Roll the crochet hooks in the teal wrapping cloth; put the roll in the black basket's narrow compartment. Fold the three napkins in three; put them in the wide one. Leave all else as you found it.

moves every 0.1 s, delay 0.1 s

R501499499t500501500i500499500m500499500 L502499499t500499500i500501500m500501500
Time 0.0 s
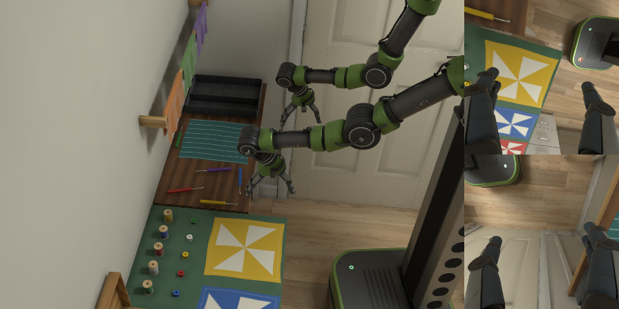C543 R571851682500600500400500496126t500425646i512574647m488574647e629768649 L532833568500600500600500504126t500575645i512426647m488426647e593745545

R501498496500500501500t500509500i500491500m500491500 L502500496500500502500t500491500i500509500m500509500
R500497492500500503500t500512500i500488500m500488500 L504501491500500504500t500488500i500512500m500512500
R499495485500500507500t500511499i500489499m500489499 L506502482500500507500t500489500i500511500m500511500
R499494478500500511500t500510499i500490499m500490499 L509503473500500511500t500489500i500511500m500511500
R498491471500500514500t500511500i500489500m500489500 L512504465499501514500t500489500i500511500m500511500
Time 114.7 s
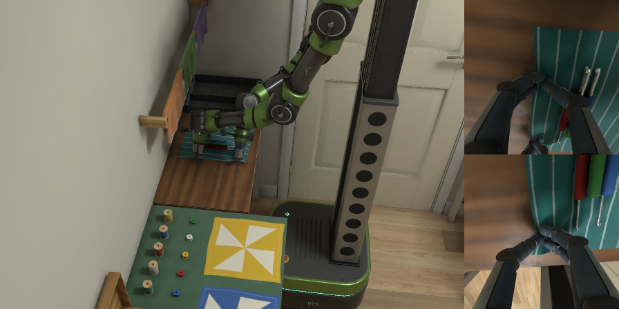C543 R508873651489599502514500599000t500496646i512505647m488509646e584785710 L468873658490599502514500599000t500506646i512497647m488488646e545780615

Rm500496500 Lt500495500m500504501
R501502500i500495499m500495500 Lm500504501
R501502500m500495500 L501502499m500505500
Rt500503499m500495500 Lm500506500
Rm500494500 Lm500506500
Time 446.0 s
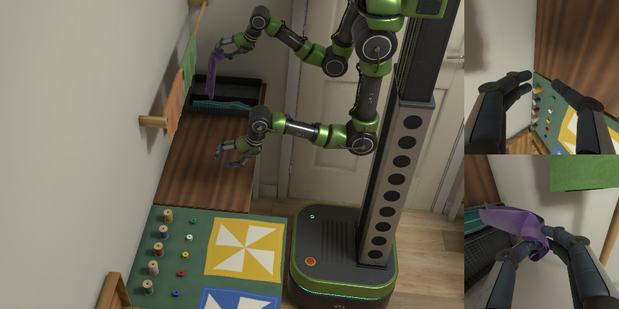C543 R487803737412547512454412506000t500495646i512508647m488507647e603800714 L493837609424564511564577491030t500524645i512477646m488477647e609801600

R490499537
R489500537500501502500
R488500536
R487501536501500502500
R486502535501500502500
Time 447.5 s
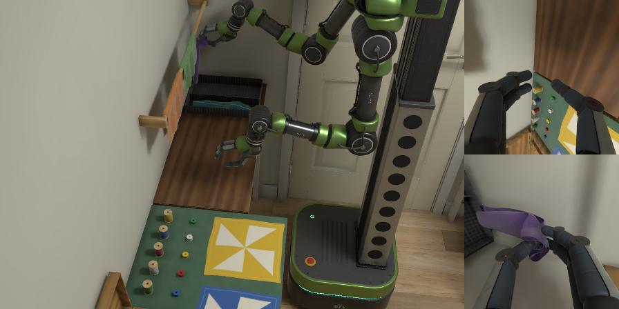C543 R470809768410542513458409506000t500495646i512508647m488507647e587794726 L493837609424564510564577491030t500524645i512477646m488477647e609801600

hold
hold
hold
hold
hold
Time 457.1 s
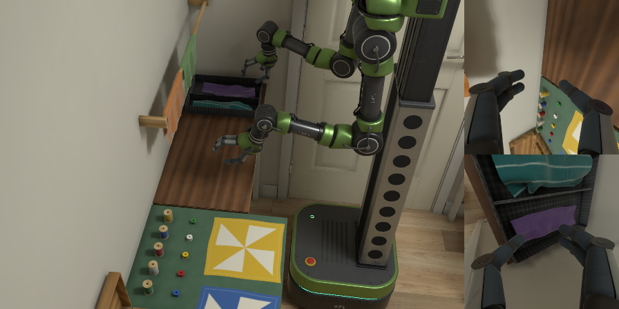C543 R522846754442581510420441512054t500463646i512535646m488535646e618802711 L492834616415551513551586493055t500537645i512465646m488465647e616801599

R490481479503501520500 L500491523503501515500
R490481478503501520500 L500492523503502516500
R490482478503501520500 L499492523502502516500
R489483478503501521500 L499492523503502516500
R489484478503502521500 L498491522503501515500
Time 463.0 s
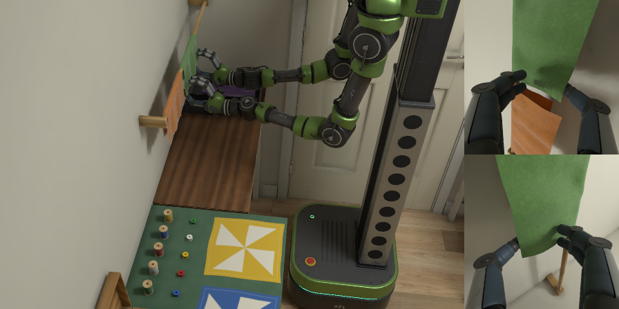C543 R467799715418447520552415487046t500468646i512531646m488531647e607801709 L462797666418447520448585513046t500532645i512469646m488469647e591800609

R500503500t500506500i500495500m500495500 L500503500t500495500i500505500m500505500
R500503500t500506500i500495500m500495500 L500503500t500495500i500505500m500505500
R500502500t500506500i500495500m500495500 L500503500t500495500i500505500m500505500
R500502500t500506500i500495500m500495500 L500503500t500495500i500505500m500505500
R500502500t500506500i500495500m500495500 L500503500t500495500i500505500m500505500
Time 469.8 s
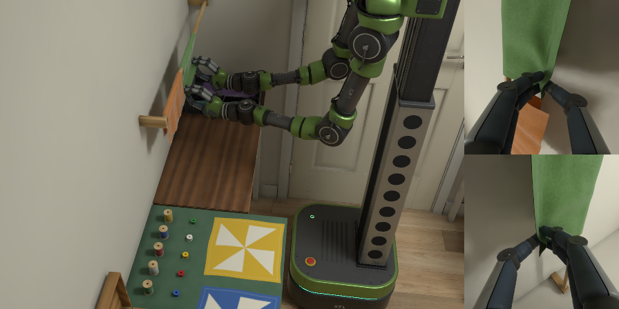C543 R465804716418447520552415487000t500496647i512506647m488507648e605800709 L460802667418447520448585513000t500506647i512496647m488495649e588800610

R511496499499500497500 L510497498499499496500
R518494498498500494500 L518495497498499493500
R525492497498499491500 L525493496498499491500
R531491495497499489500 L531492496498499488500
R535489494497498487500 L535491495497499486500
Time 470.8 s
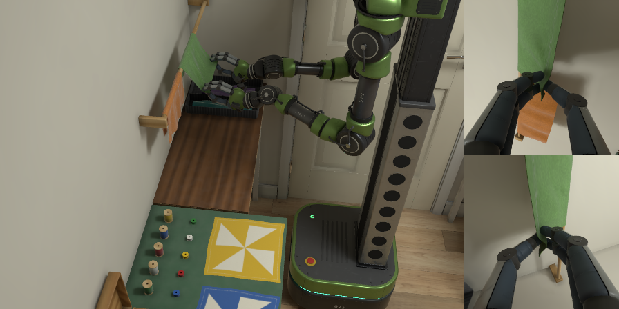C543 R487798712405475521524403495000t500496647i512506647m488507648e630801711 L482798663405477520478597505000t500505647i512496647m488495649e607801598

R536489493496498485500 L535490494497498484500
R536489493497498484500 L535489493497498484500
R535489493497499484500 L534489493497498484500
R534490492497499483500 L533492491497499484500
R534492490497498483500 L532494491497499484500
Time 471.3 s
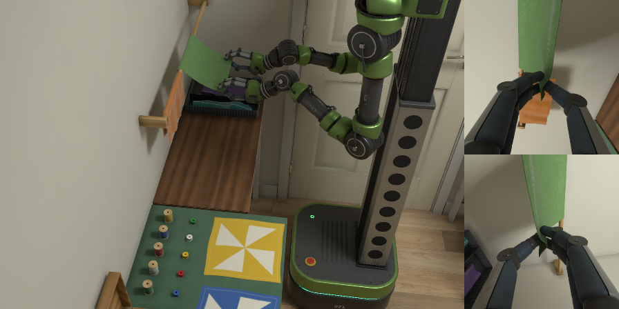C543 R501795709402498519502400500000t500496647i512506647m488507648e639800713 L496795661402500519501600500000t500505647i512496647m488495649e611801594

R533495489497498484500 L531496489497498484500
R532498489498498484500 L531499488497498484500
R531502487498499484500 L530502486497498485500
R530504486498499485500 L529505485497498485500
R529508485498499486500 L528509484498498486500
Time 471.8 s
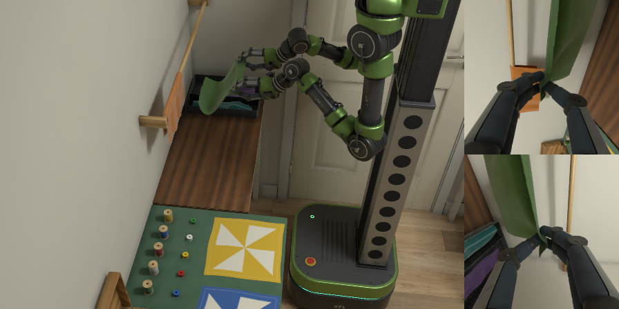C543 R514795704404521516479402503000t500496646i512506647m488507648e642799715 L508795656404523516523597496000t500505647i512496648m488495649e613801591

R529511484498499486500 L528512483498498487500
R528515483498499487500 L527515483498498488500
R528517482498499487500 L527516482498498488500
R527518482498499488500 L527518482498499489500
R527519482498499489500 L526519482499499489500
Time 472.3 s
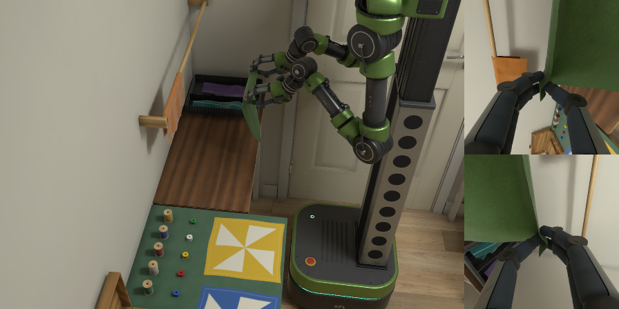C543 R526801697409539513461408506000t500496646i512506647m488507648e643798719 L519802648409540513539592494000t500505647i512496648m488495649e618799586

R527520482498499490500 L526519483499499490500
R527520483499499490500 L526519483499499491500
R525519485499499491500 L525518484499500492500
R521516486499500492500 L522516486499500493500
R517513489499500494500 L517513489499500494500
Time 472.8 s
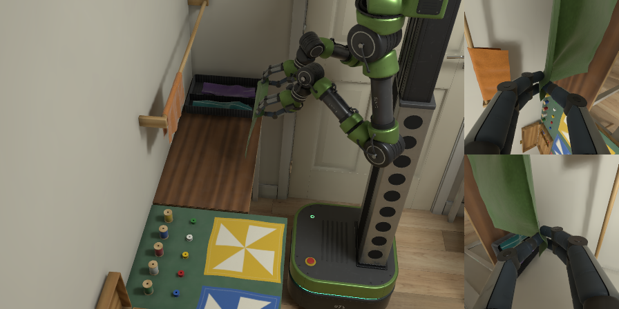C543 R536810690415551512450414507000t500496646i512506647m488507648e645797724 L529810642415551512551586493000t500505647i512496648m488495649e625797579

R512509492499500496500 L512509492
R508506496 L507506495499500497500t500484492
hold
hold
hold
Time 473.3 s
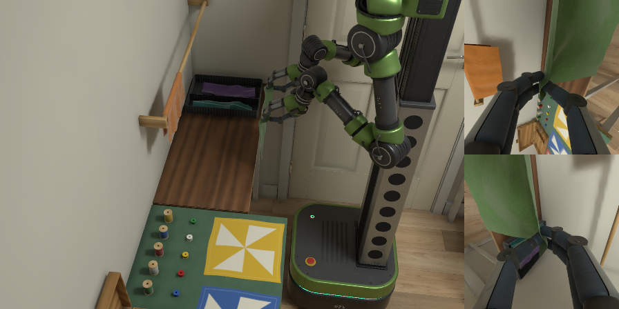C543 R539812688417554511447416508000t500496646i512506647m488507648e645797725 L532812640417555512554584492000t500505647i512496648m488495649e627796578

hold
hold
hold
R500500500 L500500501
hold
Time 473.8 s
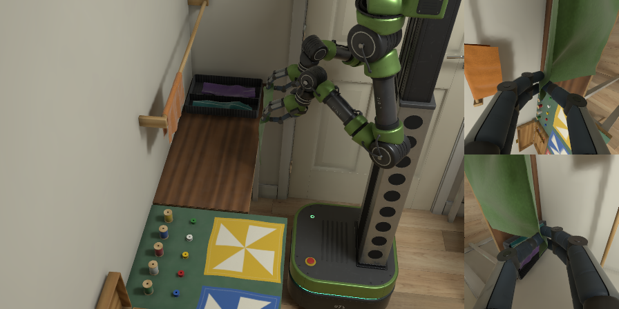C543 R539812688417554511447416508000t500496646i512506647m488507648e645797725 L532812640417555511554584492000t500505647i512496648m488495649e627796578

hold
hold
hold
hold
hold
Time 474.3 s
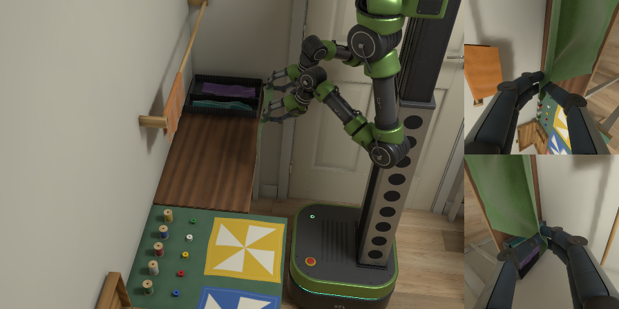C543 R539812688417554511447416508000t500496646i512506647m488507648e645797725 L532812640417555511554584492000t500505647i512496648m488495649e627796578

hold
hold
hold
hold
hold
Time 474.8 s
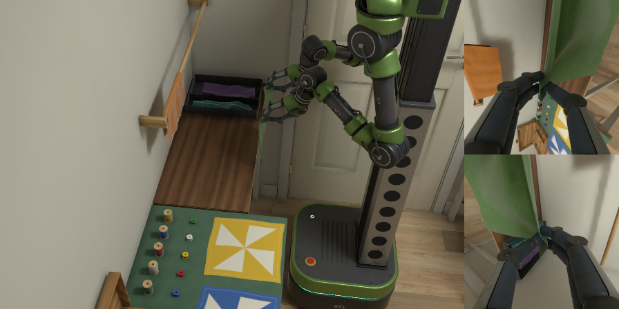C543 R539812688417554511447416508000t500496646i512506647m488507648e645797725 L532812640417555511554584492000t500505647i512496648m488495649e627796578

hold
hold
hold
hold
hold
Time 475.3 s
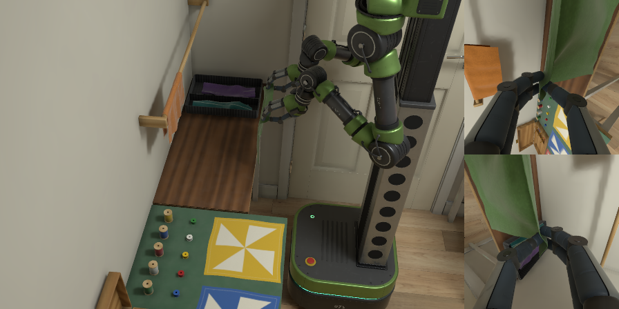C543 R539812688417554511447416508000t500496646i512506647m488507648e645797725 L532812640417555511554584492000t500505647i512496648m488495649e627796578

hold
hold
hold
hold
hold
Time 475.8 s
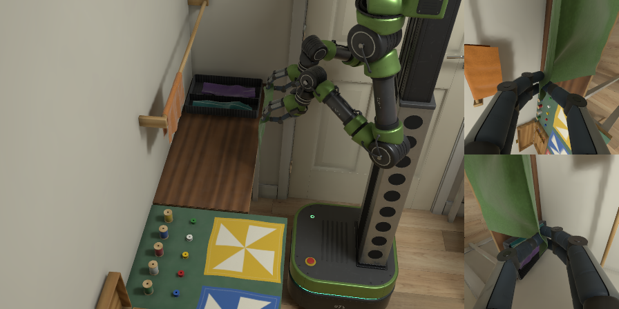C543 R539812688417554511447416508000t500496646i512506647m488507648e645797725 L532812640417555511554584492000t500505647i512496648m488495649e627796578

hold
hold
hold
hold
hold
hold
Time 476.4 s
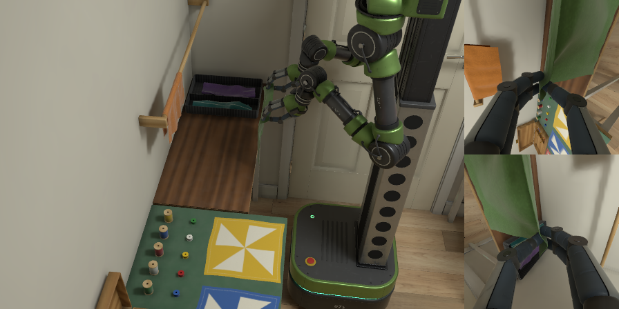C543 R539812688417554511447416508000t500496646i512506647m488507648e645797725 L532812640417555511554584492000t500505647i512496648m488495649e627796578

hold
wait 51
R500503500500500499500 L500503499
R501507500 L501507499500500499500
R501512500500500498500 L501513499
R502517500500500497500 L502517500500500498500
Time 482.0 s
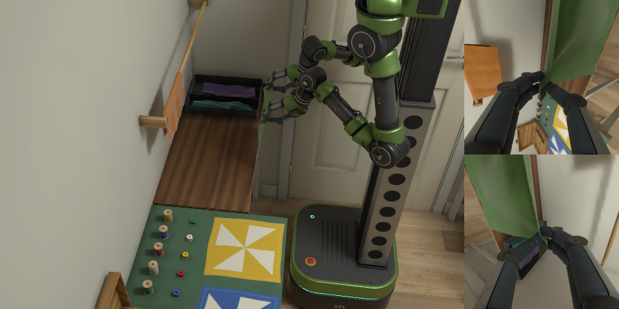C543 R539814688417555511446416508000t500496646i512506647m488507648e645797725 L532814640417555511555583492000t500505647i512496648m488495649e627796578

R501522500500500496500 L501522500500500497500
R501525500500500495500 L501525499500500496500
R499527501500500495500 L499527499500500495500
R497527501499500494500 L498527500499500494500
R494525501499500494500 L494525501499500494500
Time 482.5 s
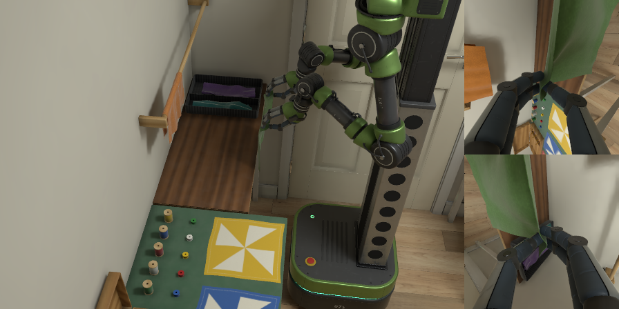C543 R539823688421560511441420508000t500496646i512506647m488507648e646797724 L532823640420559511559581492000t500505647i512496648m488495649e628796578

R490522502499500493500 L490522502499500493500
R485519502499500493500 L485518502499500493500
R481516503499500493500 L481516502499500493500
R478513503499500493500 L477513503499500493500
R475511504499500493500 L475511503499500493500
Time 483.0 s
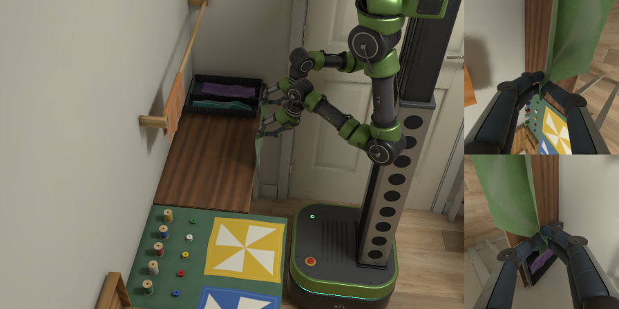C543 R534832689427567510434426509000t500496646i512506647m488507648e639799718 L527832641426567510566575491000t500505646i512496648m488495649e623798586

R474509503499500493500 L474509503499500493500
R473509503499500493500 L473508503499500494500
R473509504500500494500 L473508503499500494500
R473509504500500494500 L473509503499500494500
R475510504499500494500 L474511503499500493500
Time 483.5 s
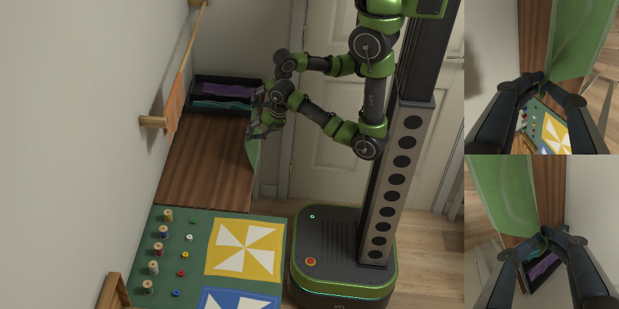C543 R523837690433574509427433510000t500497646i512506647m488507648e626801712 L516836642433573510573568490000t500505646i512495648m488495649e612801596

R475511504499500493500 L475512503499500493500
R476513503499500493500 L476513503499500493500
R476514503499500493500 L477514503499500493500
R477515503499500493500 L477515503499500493500
R478516503499500493500 L477515503499500493500
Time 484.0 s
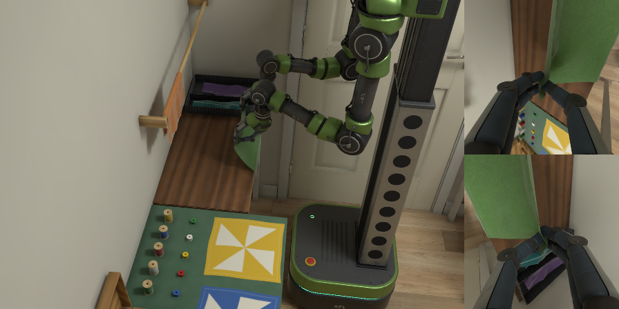C543 R512842692441580508421440511000t500497646i512506647m488507648e613801708 L506842643440580509579560489000t500504646i512495648m488495649e600801603

R478516503499500493500 L477516503499500493500
R478516503499500493500 L477516503499500493500
R477516503499500494500 L477516503499500494500
R478517503499500494500 L478516503499500494500
R478517503500500494500 L478517503500500494500
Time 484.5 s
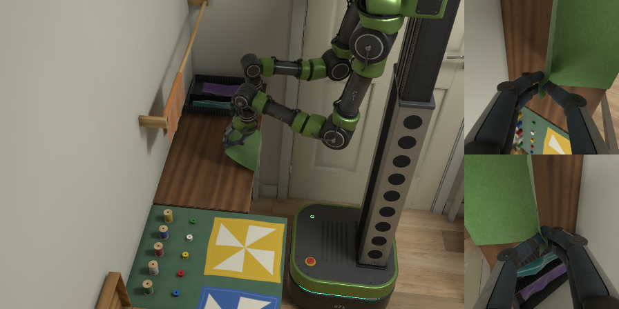C543 R503849693449586507415448512000t500497646i512506647m488507648e600799706 L496849645448585507584552488000t500504646i512495648m488495649e587800608

R479517503500500495500 L478517503500500495500
R479517503500500495500 L478517503500500495500
R479518503499500496500 L479517502499500496500
R480516503499500496500 L481516502499500496500
R483514503499500496500 L483514502499500496500
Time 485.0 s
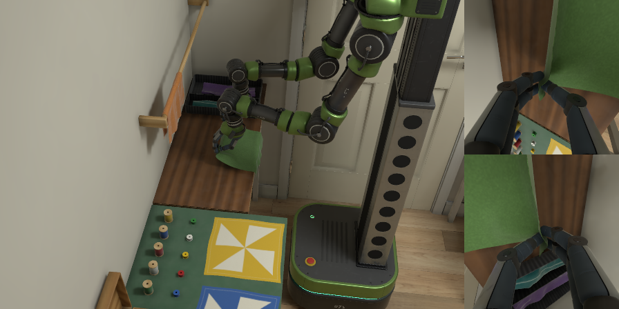C543 R494857694455589507412455512000t500497646i512506647m488507648e588796705 L487857646455589507588546488000t500504646i512495648m488495649e576796612

R487511502 L487511502
R491507501500500498500 L491507501500500498500
R496504501 L495504501
L499501500
hold
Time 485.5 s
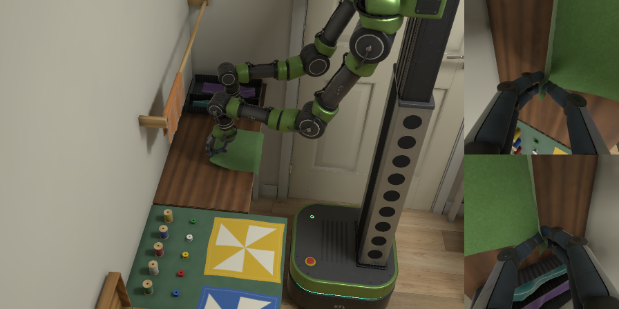C543 R489861695459591506410458512000t500497646i512506647m488507648e582793705 L482861647458591506590542487000t500504646i512495648m488495649e570794614

hold
hold
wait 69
R503499499500500501500 L503499499500500501500
R505499499500500502500 L505499499
R509498499500500503500 L509499499500500503500
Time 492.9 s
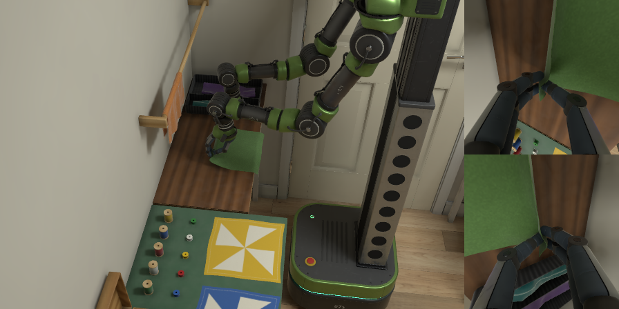C543 R490861695458590506410457512000t500497646i512506647m488507648e583794705 L483861647458590506589543488000t500504646i512495648m488495649e571795614

R512497498500500504500 L512498498500500504500
R514497498500500505500 L515499498500500505500
R517499498501500505500 L517499498501500505500
R517500498501500506500 L518500498501500506500
R517502498501500506500 L518502497501500506500
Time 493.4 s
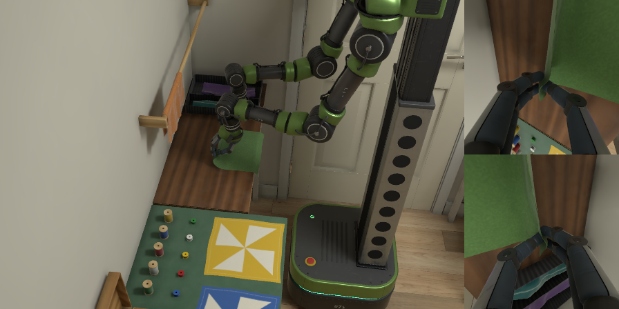C543 R495861694452588507413452512000t500497646i512506647m488507648e592797705 L488861646452587507587548488000t500504646i512495648m488495649e579798611

R517504498500500506500 L517504497501500506500
R517505498500500506500 L516505498501500505500
R516506498501500505500 L516507498500500505500
R516508498501500505500 L516508498500500505500
R515510498501500504500 L516509498500500505500
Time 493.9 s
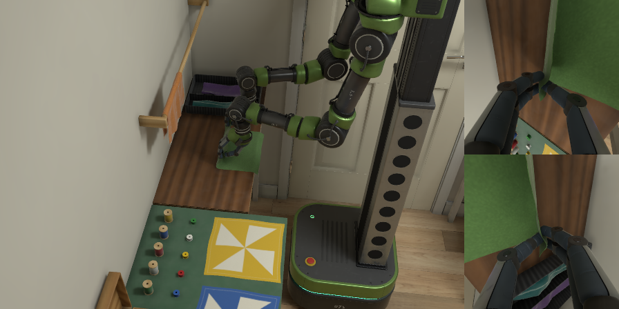C543 R501863693445583508417445511000t500497646i512506647m488507648e602800706 L494863645446584507583555488000t500504646i512495648m488495649e589800607

R515511498500500504500 L515510498501500504500
R513511498500500504500 L514512498501500503500
R513512498 L512512498501500503500
R512511499500500502500 L511512498
R510511499500500502500 L510510499500500502500
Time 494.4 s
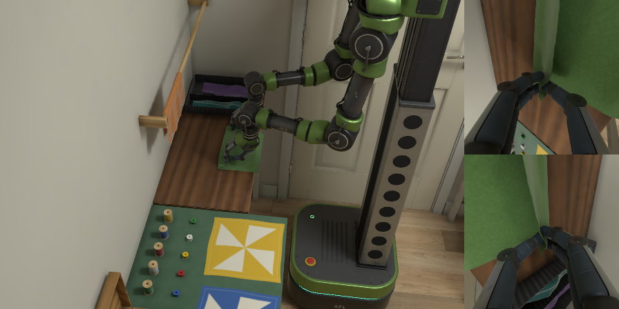C543 R506868692442581508420441511000t500497646i512506647m488507648e608801707 L499868644442581508580559489000t500504646i512495648m488495649e595801605

R508509499 L508508499
R506506499 L506506499500500502500
hold
hold
L501500500500500500500
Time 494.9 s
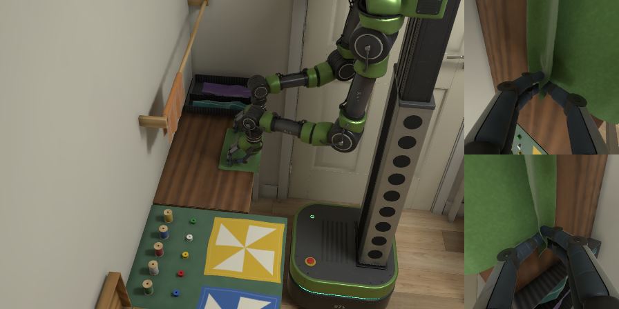C543 R508870692441580508421440511000t500497646i512506647m488507648e611801708 L501870644440580508579560489000t500504646i512495648m488495649e597801604

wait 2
R501498500i500489495 L502498500t500485492i500513494m500515493
R502497500t500505496i500497497m500495496 L502497500t500495496i500504497m500505496
R502496500t500486499i500513499m500511498 L503496500t500513499i500487499m500487499
R502496500t500474500i500523500m500519499 L502496499t500523499i500482499m500480498
R502496500t500473500i500524500m500523500 L502496499t500527500i500475500m500477499
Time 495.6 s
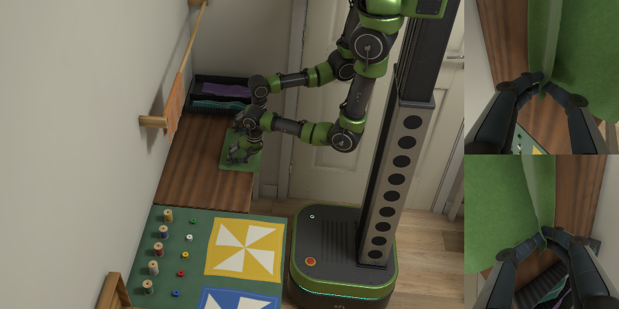C543 R508869692441580508421440511003t500491645i512511646m488511646e611801708 L502869644440580508579560489003t500510645i512491646m488490647e598801604

R502496500t500483500i500515500m500516500 L502496499t500517500i500482500m500483499
R503495500m500508500 L503496500i500490500
R503495499 L503495500m500496500
R505496499501500501500 L505496500
R507496499501500502500 L507496499500500501500
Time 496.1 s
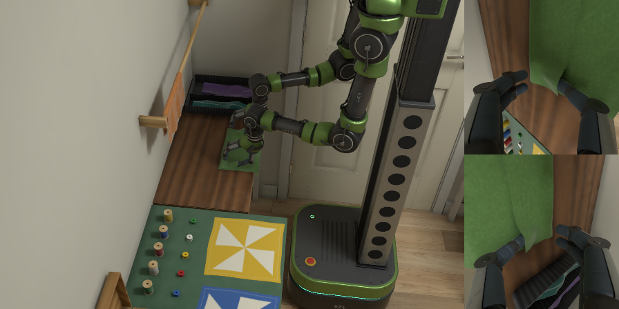C543 R509868692441580508421440511045t500468645i512530646m488530647e612801708 L503868644440580508579560489045t500532645i512470647m488470646e599801603

R512495498501500503500 L512495498500500502500
R517494498501500504500 L517494498501500504500
R522495497501500505500 L522494497501500505500
R525495497501500506500 L525495497501500506500
R526496496501500507500 L527496496501500506500
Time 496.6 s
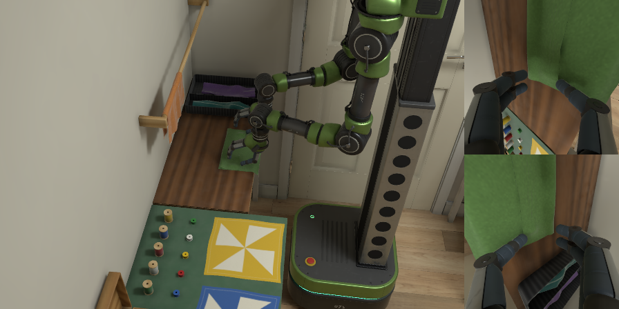C543 R515866691437577509424436510045t500468645i512531646m488530647e621802710 L508866643437577509577563489045t500532645i512470647m488470646e607801599

R527497496501500507500 L527497495501500507500
R527498496501500508500 L527498495501500507500
R528500495501500508500 L527499495501500508500
R528500495501500508500 L528500495501500508500
R528500496501499508500 L528500495501500509500
